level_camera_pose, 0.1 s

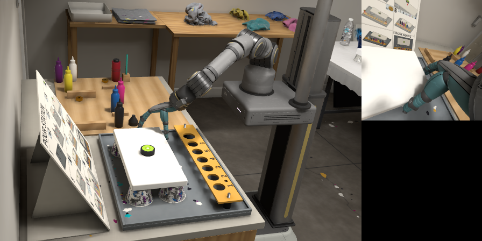R -23 668 1220, -16 94 -30, -88 0 47, 81, tips 13 -11 103, 18 90 104, 4 90 105. Base. Camera 741, 5 45 89, 100 -10 0
R494667555484594470412500547081t500500500i500500500m500500500 B500500500

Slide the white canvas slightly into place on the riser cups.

Rt500500501
